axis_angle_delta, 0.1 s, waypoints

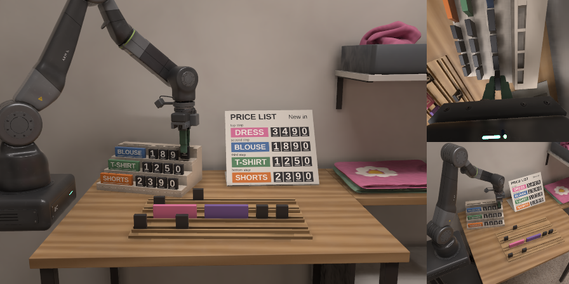R 512 170 926, 0 0 -100, 31 95 0, 11. Base. Camera 572 -1167 1225, 2 98 -20, 100 -3 -1

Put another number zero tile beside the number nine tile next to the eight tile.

position: -0.3 0.1 -0.5; rotation: 0.68 -0.26 -0.69 0.4; gripper: 0.0
base: 0.0 0.0 -0.1
